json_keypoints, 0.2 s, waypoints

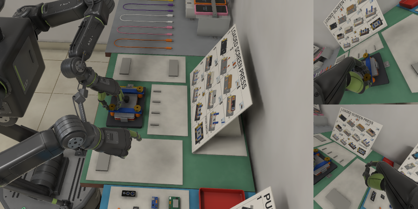R 467 -298 154, -6 32 -95, 98 19 0, 0, tips 32 78 94, 29 110 121, 5 40 64, -10 37 59, -22 37 54. L 399 -50 58, 0 0 -100, -96 -29 0, 16, tips 17 -31 124, 24 -62 125, 5 -62 125, -10 -42 56, -22 -41 51. Base. Camera 607 -860 934, -3 69 -73, 100 6 1
{"right": {"points": [474.3, -336.2, 267.0, 457.2, -299.6, 153.6, 476.8, -295.7, 153.6], "thumb": [32.3, 77.7, 94.1], "index": [28.7, 110.0, 121.2], "middle": [5.5, 40.2, 64.1], "ring": [-10.0, 37.4, 59.1], "little": [-22.0, 37.4, 54.4]}, "left": {"points": [398.8, -50.9, 177.9, 381.8, -55.5, 57.8, 416.0, -45.3, 57.9], "thumb": [16.6, -31.4, 124.1], "index": [24.2, -62.4, 124.9], "middle": [5.4, -61.7, 125.0], "ring": [-9.8, -41.8, 56.3], "little": [-21.8, -41.3, 51.2]}, "base": [0.0, 0.0, 0.000]}

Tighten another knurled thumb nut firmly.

{"right": {"points": [474.2, -336.4, 267.0, 457.1, -299.8, 153.5, 476.7, -295.9, 153.6], "thumb": [33.1, 77.9, 94.3], "index": [28.8, 109.2, 121.3], "middle": [5.5, 40.2, 64.3], "ring": [-10.1, 37.3, 59.0], "little": [-21.8, 37.5, 54.3]}, "left": {"points": [399.3, -50.6, 177.9, 389.0, -51.5, 57.9, 409.8, -48.6, 57.9], "thumb": [17.5, -59.3, 113.0], "index": [21.9, -50.1, 120.8], "middle": [5.3, -48.8, 119.1], "ring": [-10.6, -43.0, 55.7], "little": [-21.3, -40.9, 50.9]}, "base": [0.1, 0.1, 0.000]}
